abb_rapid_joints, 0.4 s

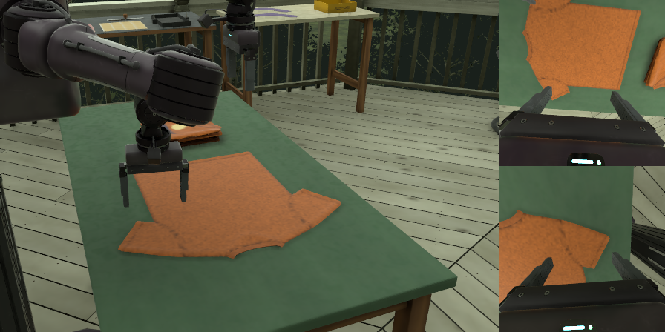R joints 82 56 -104 142 -78 -17 90, 253 -168 120, -4 6 -100, -99 11 4, 110. L joints 119 5 -111 79 -78 32 161, 512 -5 309, 0 0 -100, 0 100 0, 110. Torso joints 781. Base. Camera 76 -1145 664, 34 84 -43, 93 -37 0
T_ROB_R: MoveAbsJ [81.7,56.4,-103.6,141.9,-77.6,-16.7,90.0], vmax, fine, tool0;
T_ROB_R: g_MoveTo 110.0;
T_ROB_L: MoveAbsJ [119.3,5.1,-111.0,78.8,-78.4,31.9,161.4], vmax, fine, tool0;
T_ROB_L: g_MoveTo 110.0;
Set_torso [780.6];
Set_base [0.0,0.0,0.0];

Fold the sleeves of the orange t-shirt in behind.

T_ROB_R: MoveAbsJ [86.9,52.5,-109.5,143.7,-78.1,-18.6,88.9], vmax, fine, tool0;
Set_base [-0.2,0.0,0.0];
